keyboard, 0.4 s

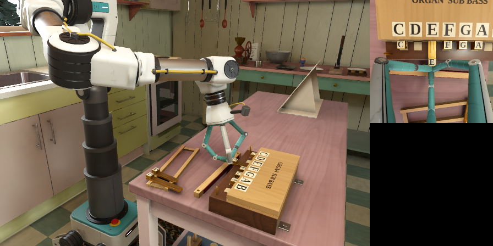R 144 409 711, 25 96 -15, -84 14 -52, 0, tips 0 -4 166, 3 5 167, -4 2 168. Base. Camera 438, 0 35 94, 100 -1 0

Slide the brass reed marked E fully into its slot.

> d26 f2 s16 z5
